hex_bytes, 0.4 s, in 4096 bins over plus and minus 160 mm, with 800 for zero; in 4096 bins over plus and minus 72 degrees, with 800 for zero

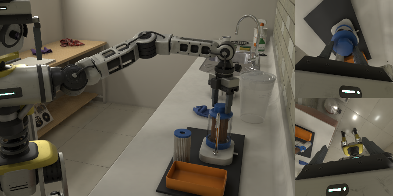R -305 170 699, 0 100 0, -93 0 -36, 110. L 272 452 1088, 0 100 0, 48 0 -88, 61. Base. Camera 647, 0 36 93, 100 0 0

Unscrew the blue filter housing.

8008008008008008000008018028027FE8008D4715800800800
